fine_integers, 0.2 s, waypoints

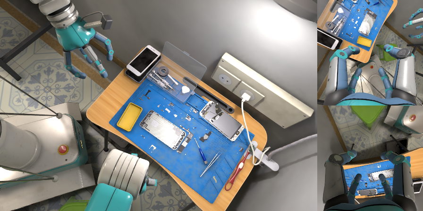R 443 -290 176, -1 0 -100, 40 91 0, 74, tips 0 -48 123, 40 0 123, 0 40 124, -40 0 124. L 434 -1 281, 21 -40 -89, 31 -84 45, 73, tips 0 48 123, 39 0 123, 0 -39 123, -39 0 123. Base. Camera 473 -330 785, 15 33 -93, 95 -30 5
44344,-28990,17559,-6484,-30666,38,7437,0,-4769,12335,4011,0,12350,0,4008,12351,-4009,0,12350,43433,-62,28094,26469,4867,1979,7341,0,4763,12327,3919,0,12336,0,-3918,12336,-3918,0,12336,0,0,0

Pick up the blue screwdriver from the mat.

48058,-25280,18907,-8226,-30301,-56,5643,0,-3969,12335,2811,0,12350,0,2808,12351,-2809,0,12350,45686,821,27215,24937,5933,2429,5555,0,3963,12327,2719,0,12336,0,-2718,12336,-2718,0,12336,-5,0,0
